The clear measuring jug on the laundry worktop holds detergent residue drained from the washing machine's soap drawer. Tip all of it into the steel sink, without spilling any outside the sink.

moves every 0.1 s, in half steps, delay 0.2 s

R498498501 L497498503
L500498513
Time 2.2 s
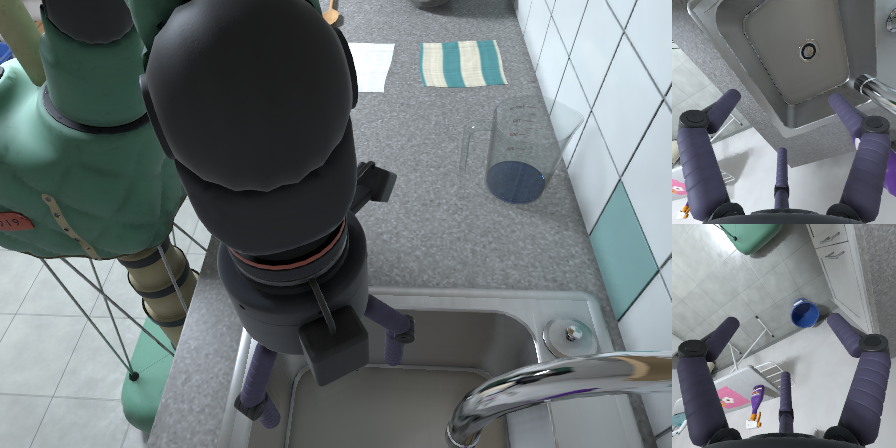C550 R372584292500600500600500492102e326489358 L493587285500600500600500492102e463497362

L506500529499498502500
R499500504 L515502555497494503500
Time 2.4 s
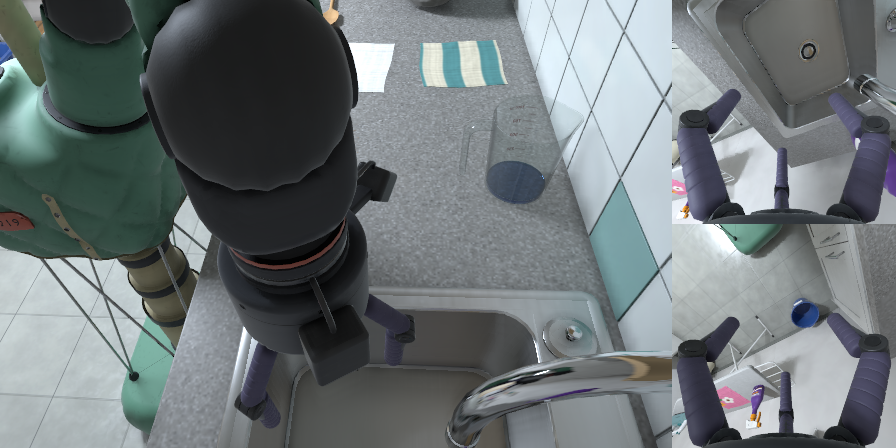C550 R372584292500600500600500492102e326489358 L493587285500600500600500492102e463497362

L523504582495486509495
L531506607492476514500
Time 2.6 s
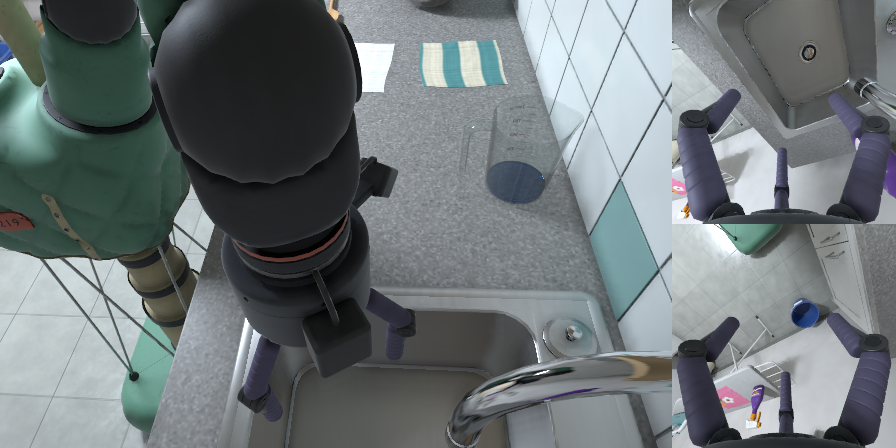C550 R372584292500600500600500492102e326489358 L493587287499600500600501492102e463496363

L536508625489466522496
L539510635486460525500
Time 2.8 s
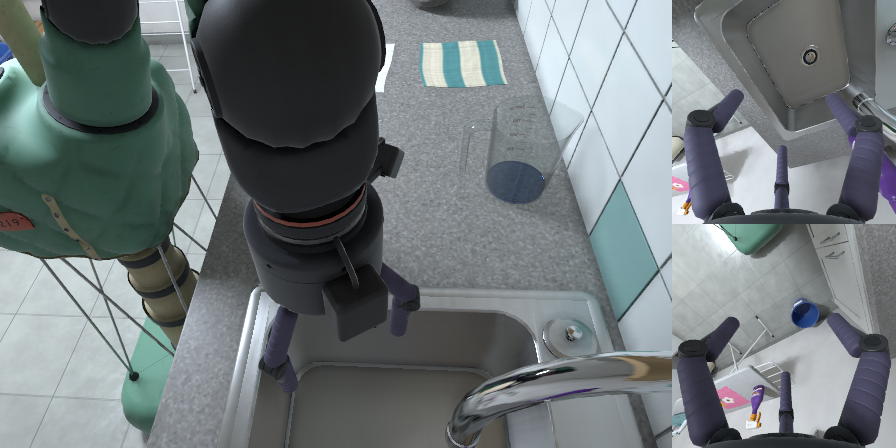C550 R372584292500600500600500492102e326489358 L495588294497600499600503496097e463495367

R498498501 L540512637486456527494
L540512639485456529500
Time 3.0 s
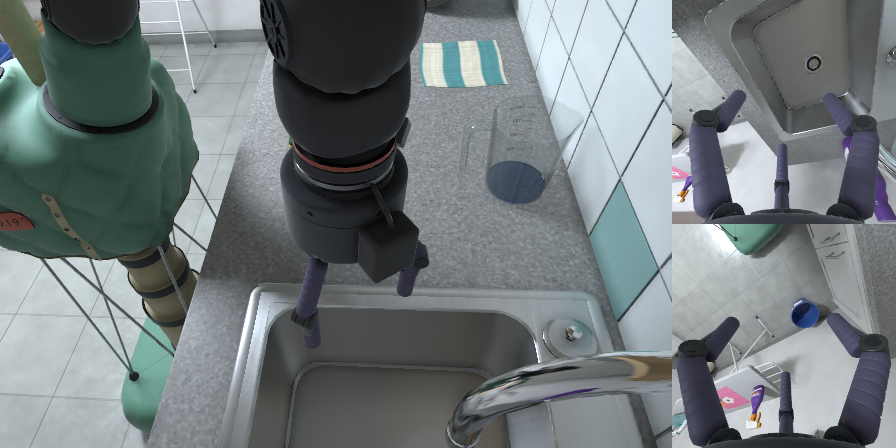C550 R372584292500600500600500492102e326489358 L499589303492600495600509505093e464492373

L540514637485456529492
L540514637486458527500
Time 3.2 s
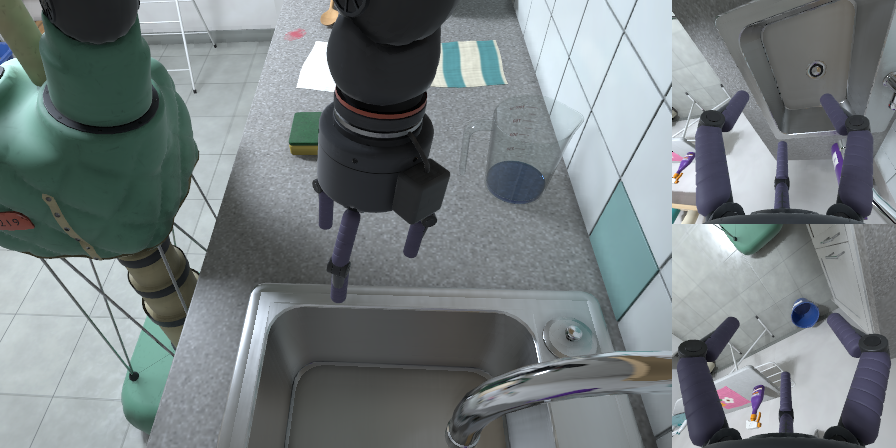C550 R372584292500600500600500492102e326489358 L502590314485598490597517516087e464490380

L540516637488458528492
L542516638488458528500
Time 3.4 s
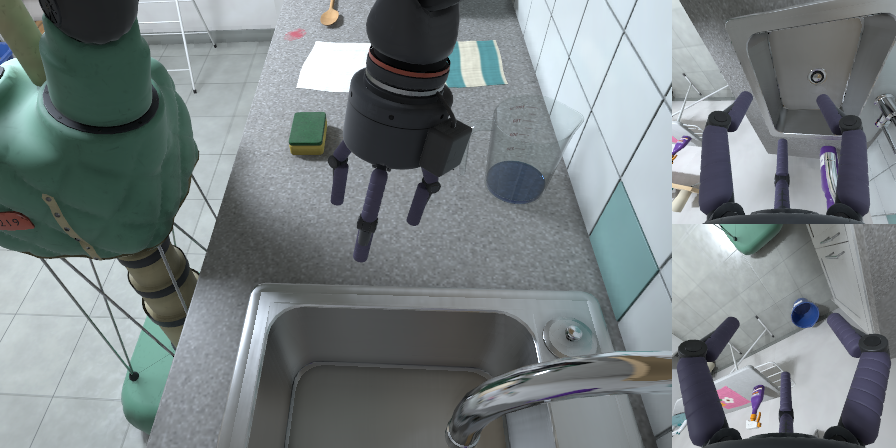C550 R372584292500600500600500492102e326489358 L506591324479596483593525527079e464489386

L542518638488456528492
L542520638486456527500
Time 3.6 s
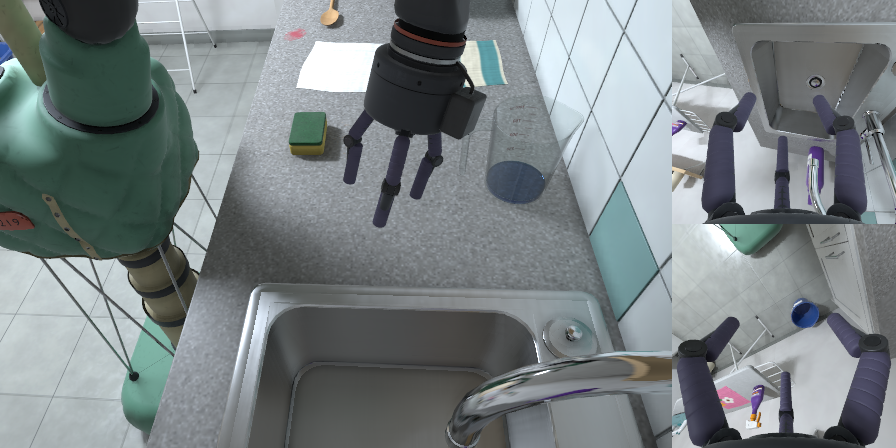C550 R372584292500600500600500492102e326489358 L509593335474594477587533536072e465488390

L543522636486456527491
L543526636485456529500
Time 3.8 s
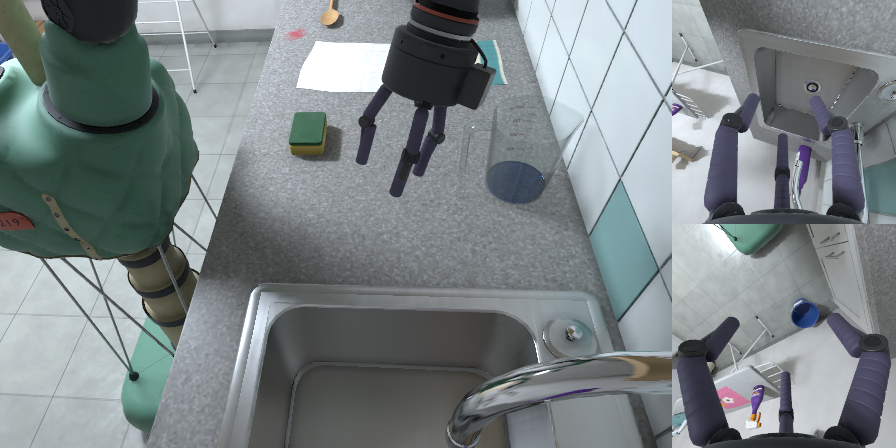C550 R372584292500600500600500492102e326489358 L513594345470591471579541545065e466489393

L545528635485456529492
L547530635485454531500
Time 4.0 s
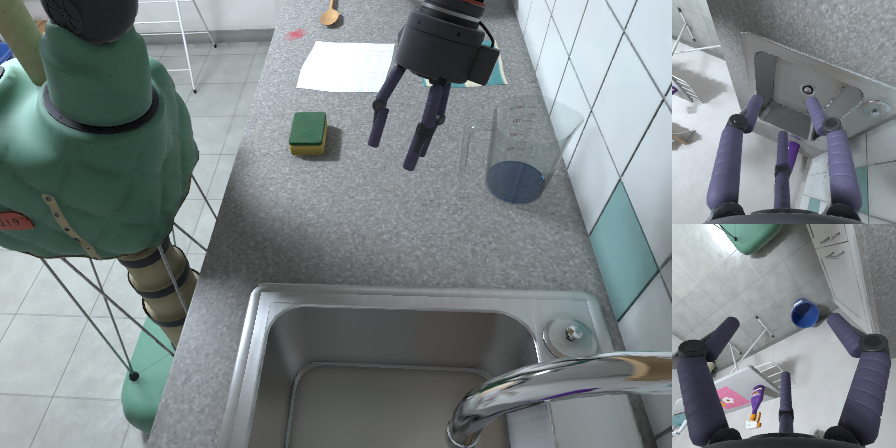C550 R372584292500600500600500492102e326489358 L517596356467587463570549552057e469490396

L548532633485452531495
L548536631484450533500
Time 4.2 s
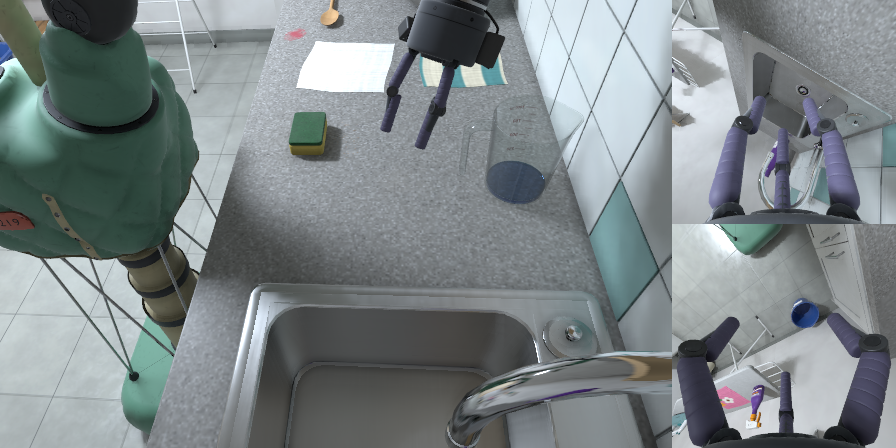C550 R372584292500600500600500492102e326489358 L521598366465582456559556558050e473493399

L549542629483446535500
L551546624481444536500
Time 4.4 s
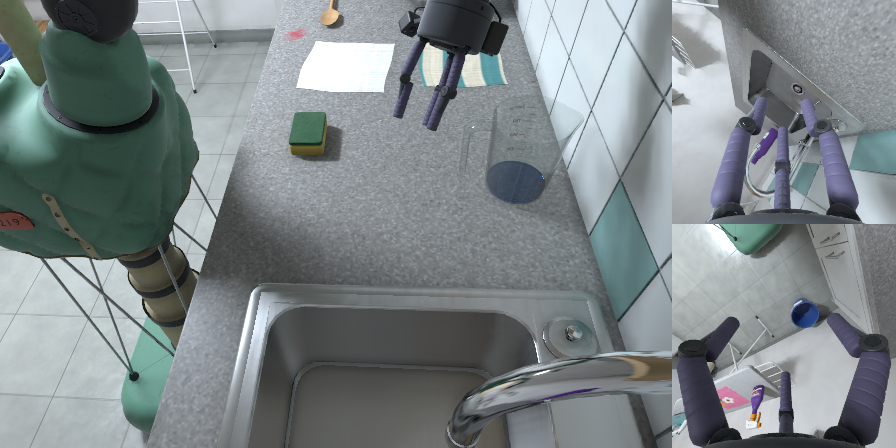C550 R372584292500600500600500492102e326489358 L525601376464577448546564562045e478497403

L551550617481442536500
L548554604481442536500
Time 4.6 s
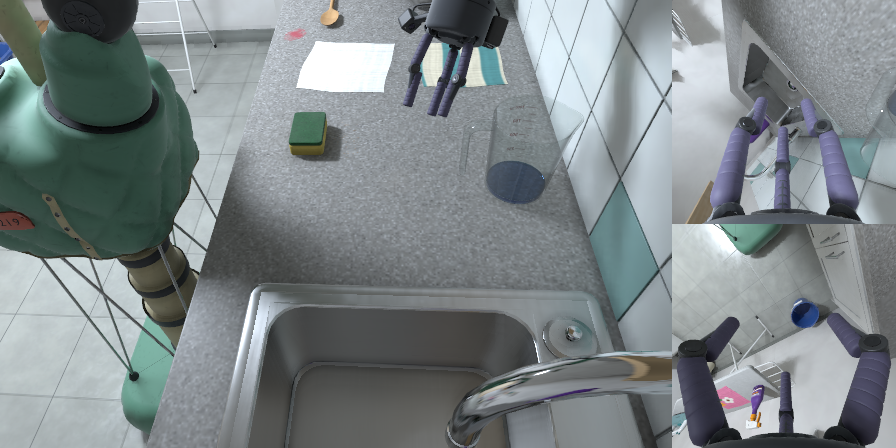C550 R372584292500600500600500492102e326489358 L529604386465571439530570565045e484503408

L546558589480440538500
L543562571480440538500
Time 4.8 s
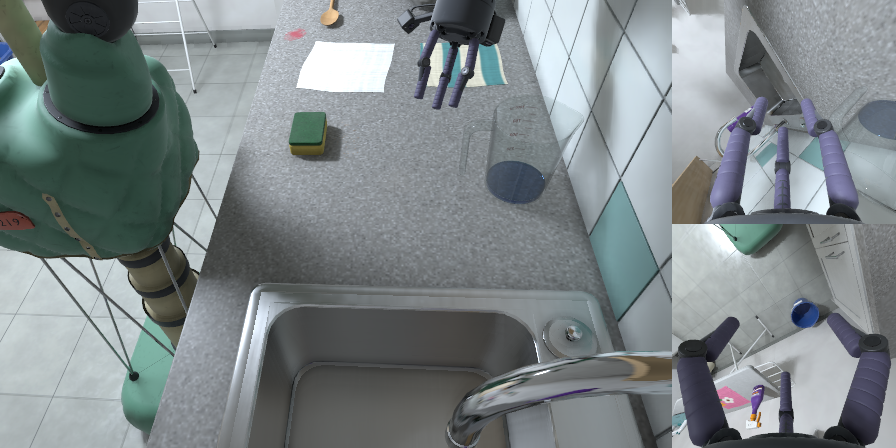C550 R372584292500600500600500492102e326489358 L533608395468564430512576564045e489510414

L541564552480440538500
L536566532481442536500
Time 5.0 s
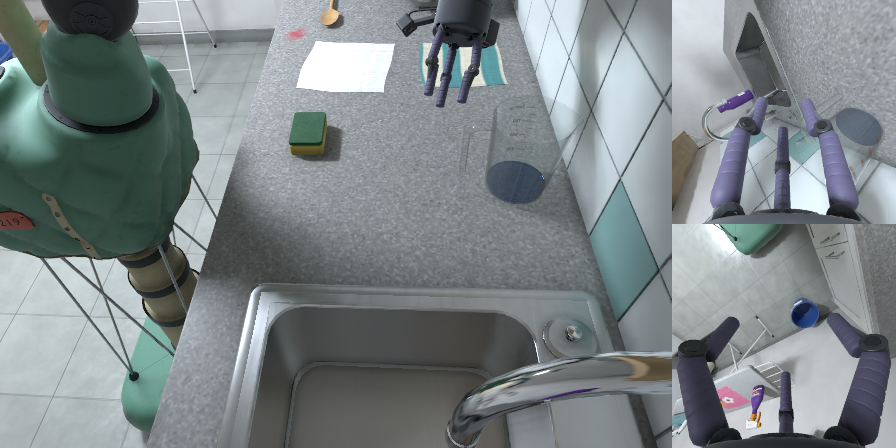C550 R372584292500600500600500492102e326489358 L537612402474558423494579561045e493517421

L532568512481446534500
L525564495486456527500
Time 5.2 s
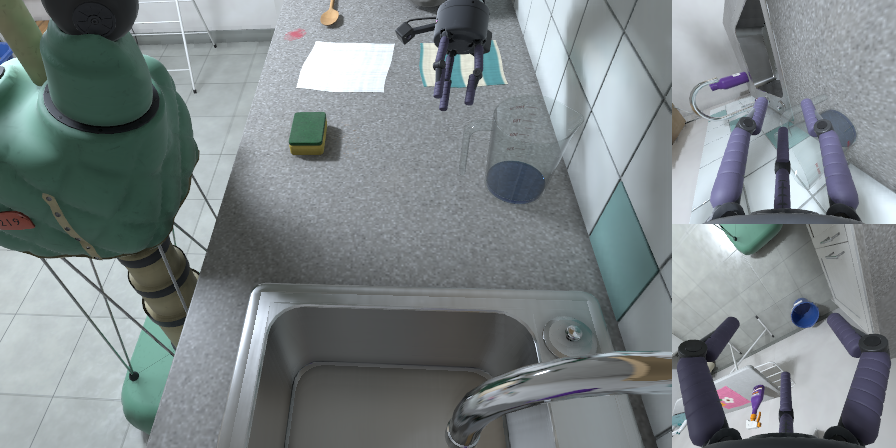C550 R372584292500600500600500492102e326489358 L541618406481551416476580555045e496525426

L518556482490470518500
L510540482495482509500
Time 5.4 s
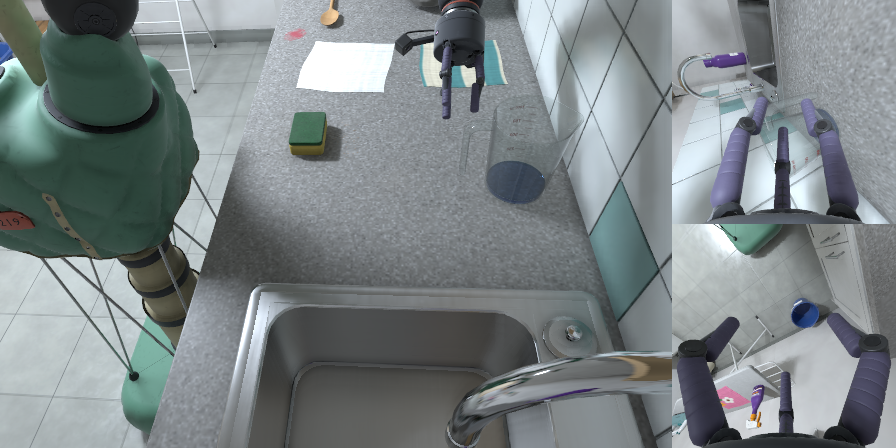C550 R372584292500600500600500492102e326489358 L543623407489545412461580546045e498531430

L504522487
hold
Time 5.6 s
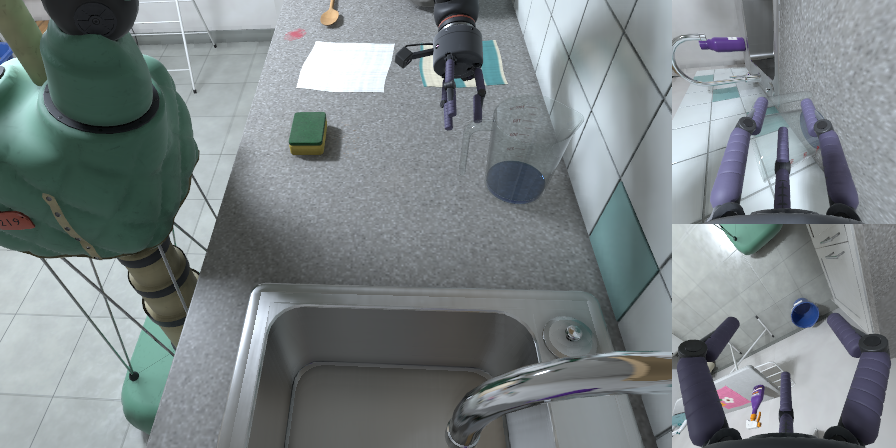C550 R372584292500600500600500492102e326489358 L545627406494543410454579541045e499535431

hold
hold
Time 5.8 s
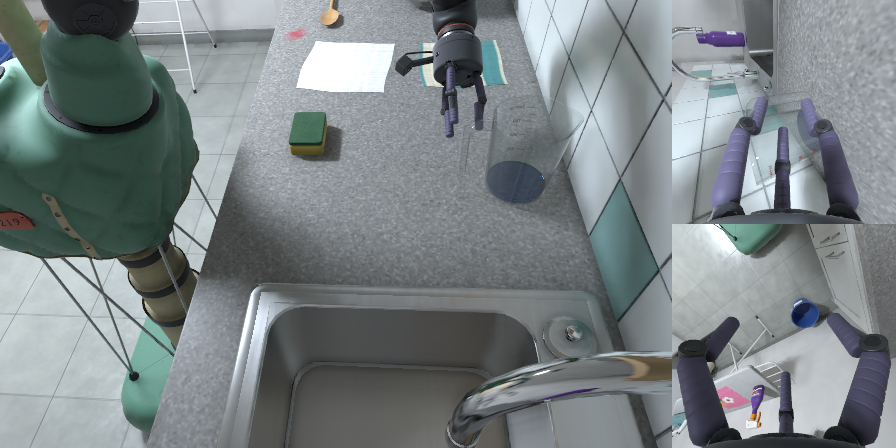C550 R372584292500600500600500492102e326489358 L545629404495542409452579539045e500537431

hold
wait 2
L498498501
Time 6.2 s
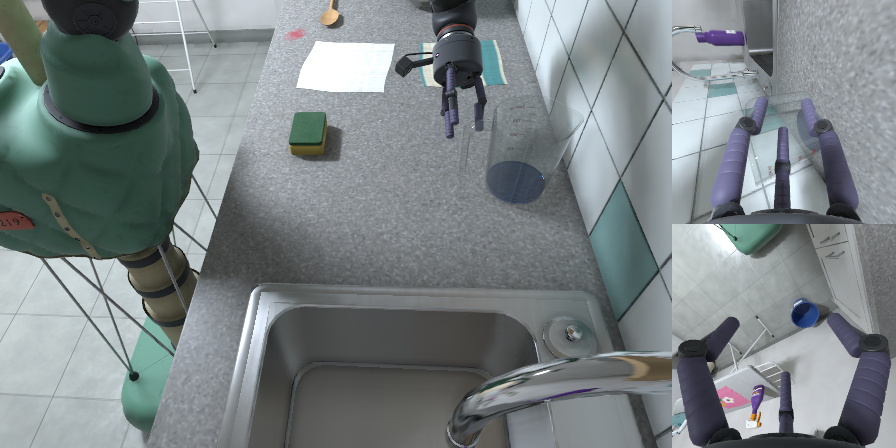C550 R372584292500600500600500492102e326489358 L545630404496542410452579539045e500537431

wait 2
L497502491500502500500
L496508478
L496516459
L496522444500502500500
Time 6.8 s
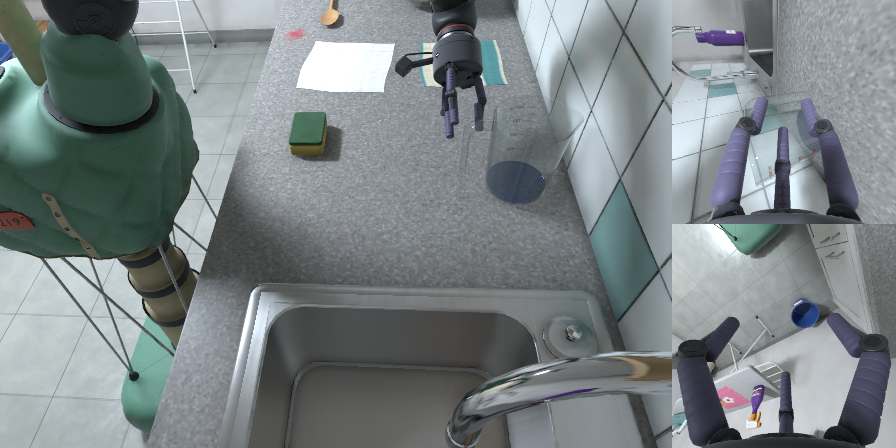C550 R372584292500600500600500492102e326489358 L545630404496542410452579539045e500537431

L497526439
L499526439500502500492
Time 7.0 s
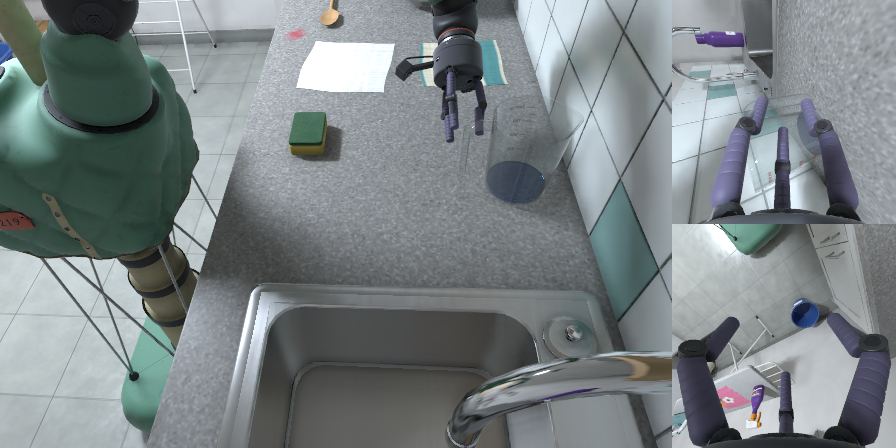C550 R372584292500600500600500492102e326489358 L545631402495542410452578539045e500537430

L499522448
L499518460
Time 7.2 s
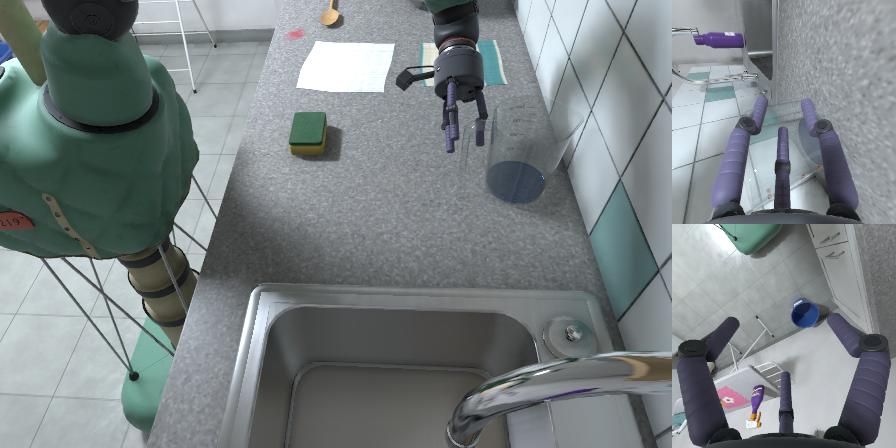C550 R372584292500600500600500492102e326489358 L545633397495542410452578540045e501538427

hold
L499504489
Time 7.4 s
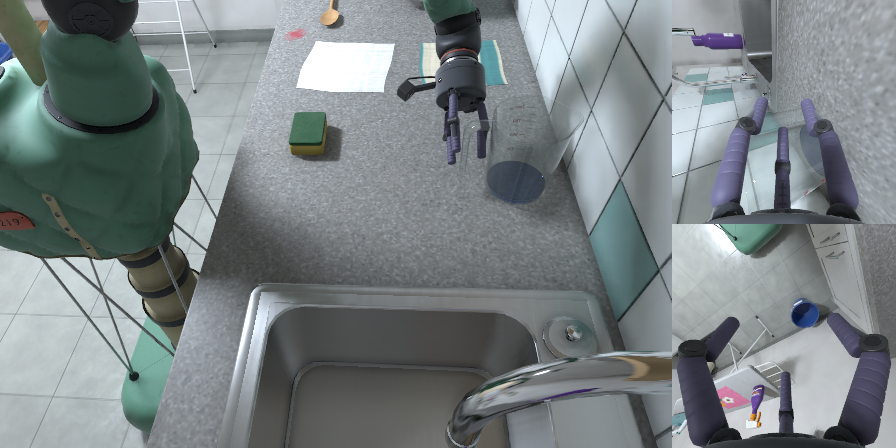C550 R372584292500600500600500492102e326489358 L545635392494542410452578540045e502539425

L499500498
L498498499500500500463
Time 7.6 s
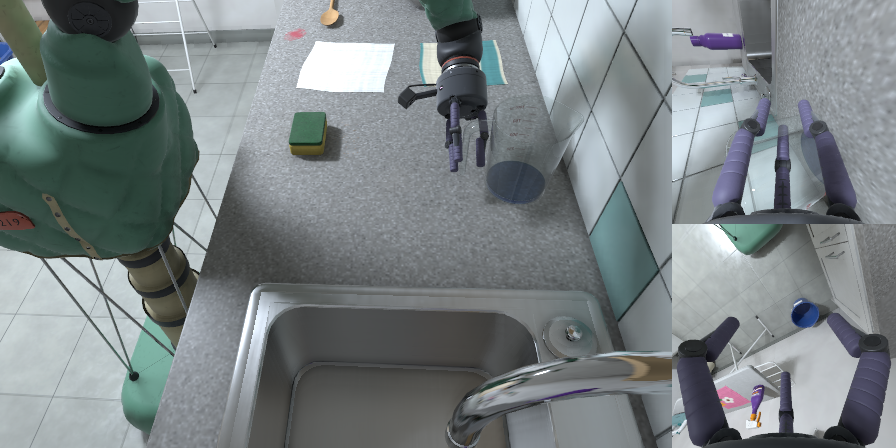C550 R372584292500600500600500492102e326489358 L545636389494542410452578540037e502539424

hold
hold
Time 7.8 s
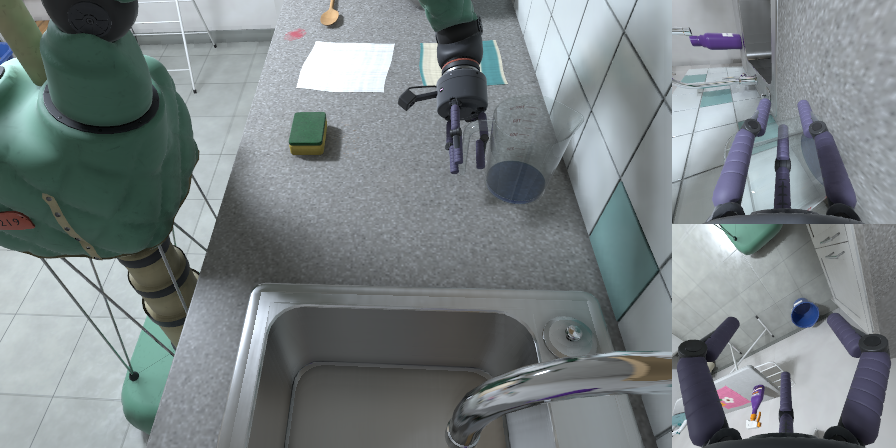C550 R372584292500600500600500492102e326489358 L545636389494542410452578540037e502540424

hold
hold
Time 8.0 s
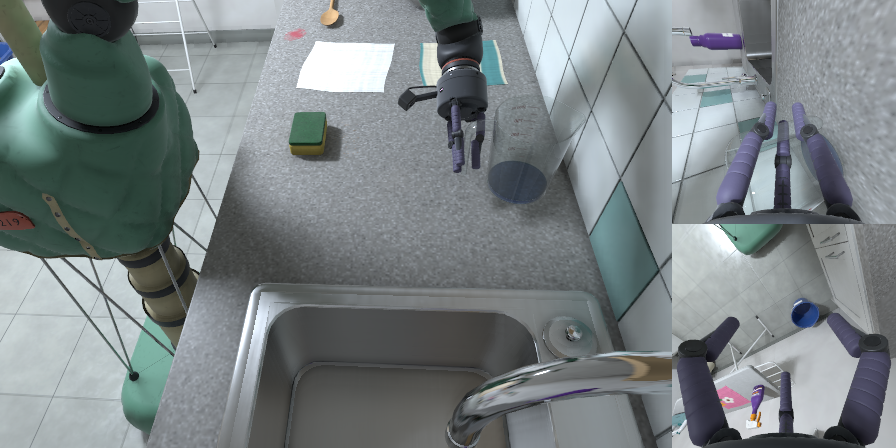C550 R372584292500600500600500492102e326489358 L545636389494542410453578540017e502539423

hold
L498500501
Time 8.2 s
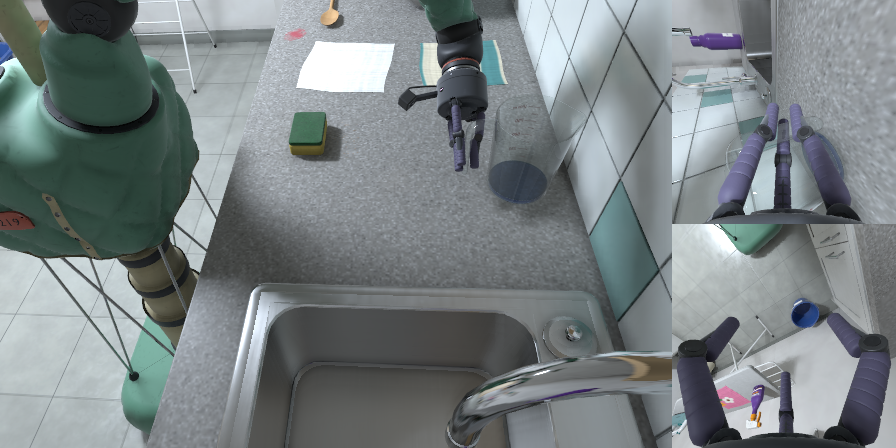C550 R372584292500600500600500492102e326489358 L545636389494542410453579540016e502539423

hold
L498500501
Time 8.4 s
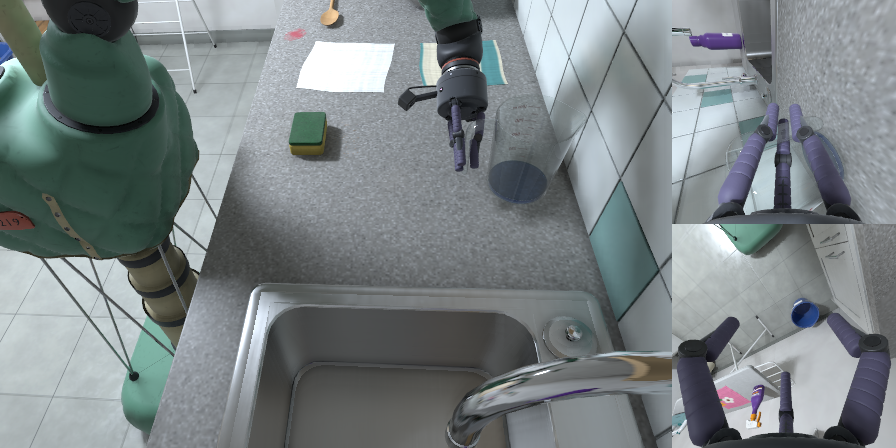C550 R372584292500600500600500492102e326489358 L545636389495542410453579540016e502539423

hold
hold
hold
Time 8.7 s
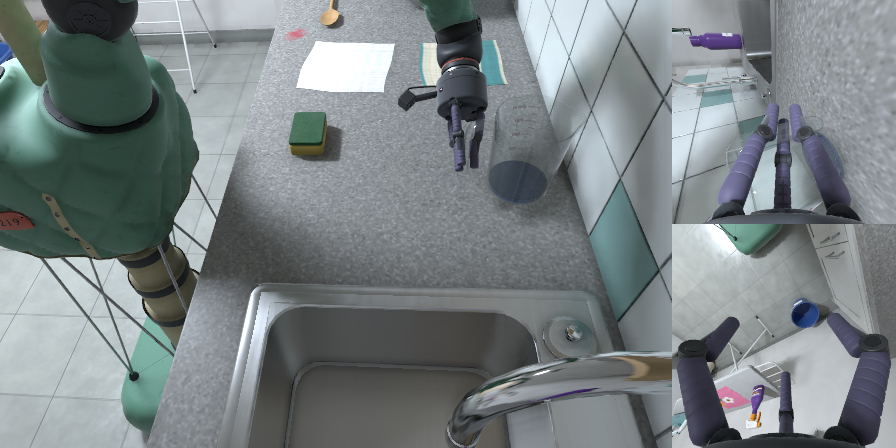C550 R372584292500600500600500492102e326489358 L545636389494542410453579540016e502539424

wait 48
L498496501
L498482501
L494464498
L475448480
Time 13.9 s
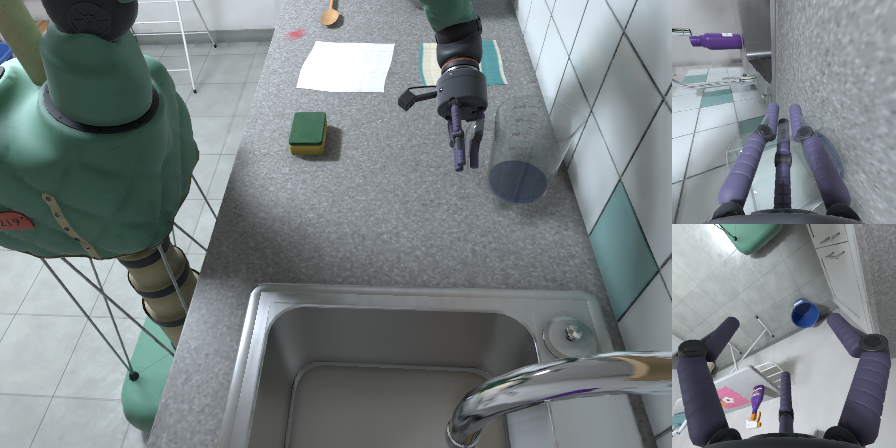C550 R372584292500600500600500492102e326489358 L545636389495542410453579540016e502539424

L454440457
L426450432
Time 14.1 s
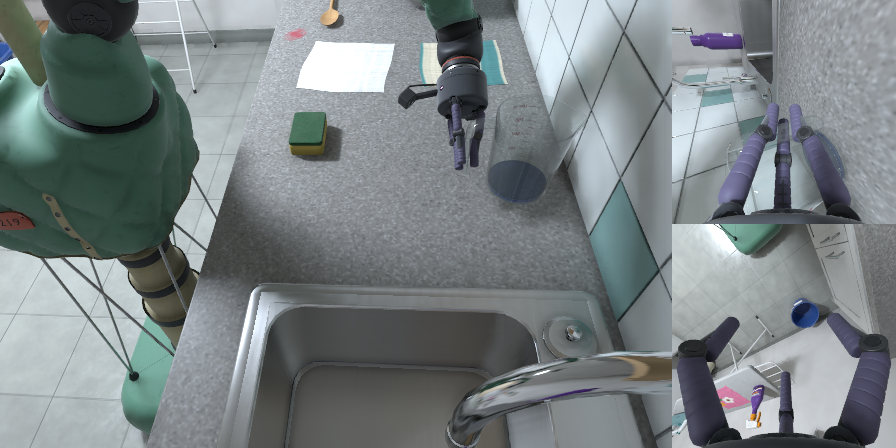C550 R372584292500600500600500492102e326489358 L545635389494542410452578540016e502538423

L409466414
L397484405
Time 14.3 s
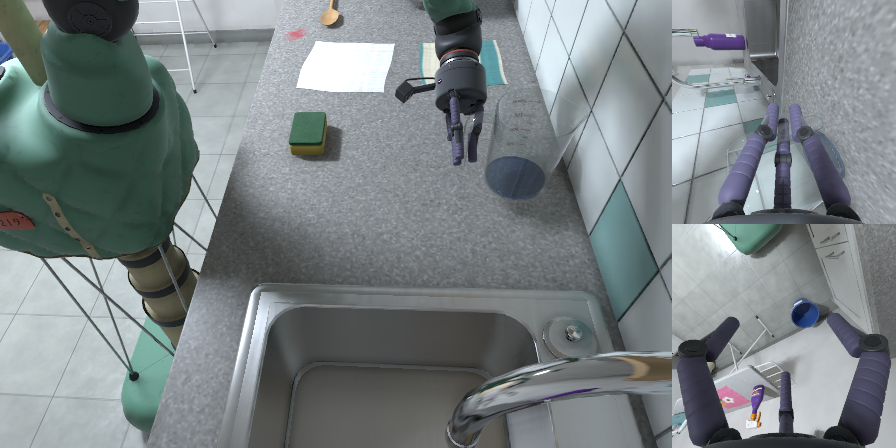C550 R372584292500600500600500492102e326489358 L543630387494543410452578540015e500533422

L391492398
L389496398
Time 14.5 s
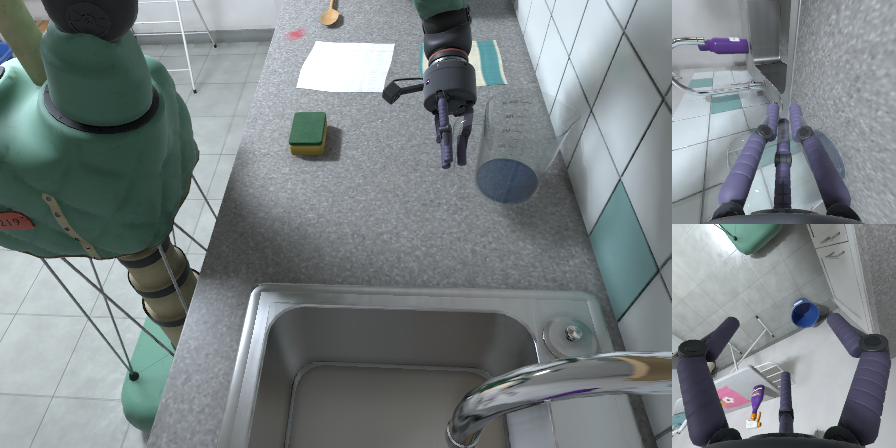C550 R372584292500600500600500492102e326489358 L536627380494543410452578540015e498527418

L389496398
L388498400501502498500e480466448
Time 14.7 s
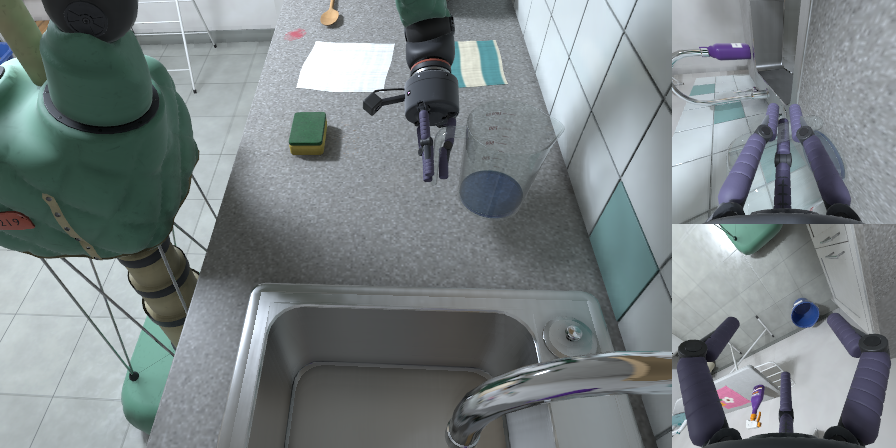C550 R372584292500600500600500492102e326489358 L528626372494542410452578540015e495522414

L388496400
L388492400499502502500
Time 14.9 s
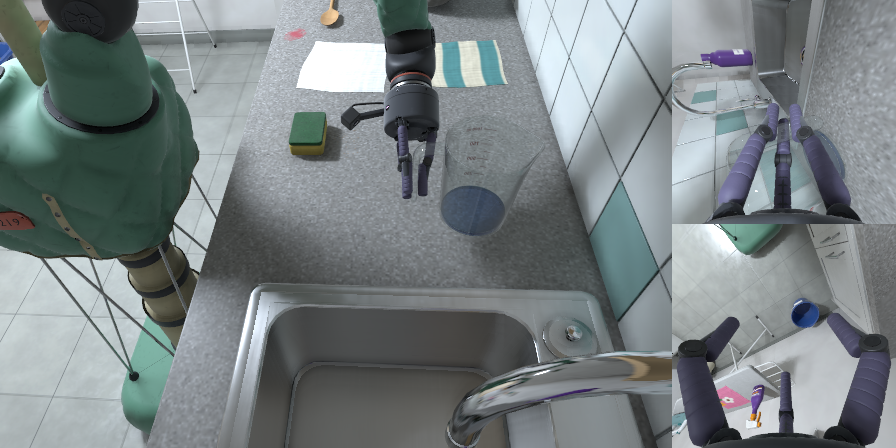C550 R372584292500600500600500492102e326489358 L519626364494542410452578540015e493519410

L390484400500502508500
L392472401501502519500
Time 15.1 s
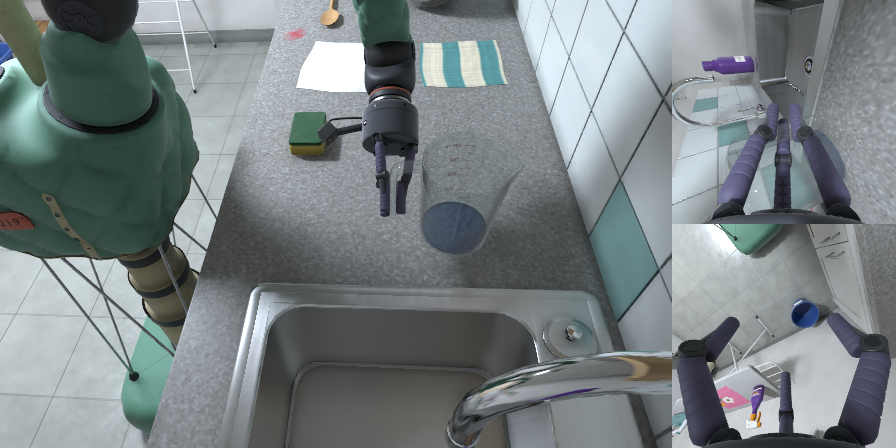C550 R372584292500600500600500492102e326489358 L510626356494543410452578540015e491517406

L396462402502502530500
L403450406501502538500
